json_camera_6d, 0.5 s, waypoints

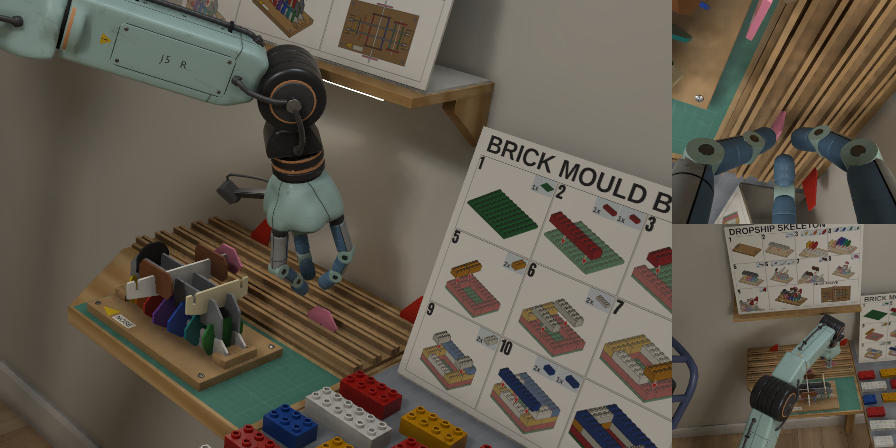R -30 64 1096, 8 83 55, 70 -44 57, 16, tips 0 -16 147, 13 8 147, -14 8 146. Base. Camera 1322, 10 -92 -39
{"arm": {"position": [-0.030, 0.064, 1.096], "rotation": [-0.714, -0.336, 0.614, 0.696, -0.438, 0.569], "gripper": 0.016, "thumb": [0.000, -0.016, 0.147], "index": [0.013, 0.008, 0.147], "middle": [-0.014, 0.008, 0.146]}, "base": [0.000, 0.000, 0.000]}

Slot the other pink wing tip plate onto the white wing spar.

{"arm": {"position": [-0.013, 0.081, 1.099], "rotation": [-0.710, -0.342, 0.616, 0.698, -0.458, 0.550], "gripper": 0.016, "thumb": [0.000, -0.016, 0.147], "index": [0.014, 0.008, 0.147], "middle": [-0.014, 0.008, 0.146]}, "base": [0.000, 0.000, 0.000]}
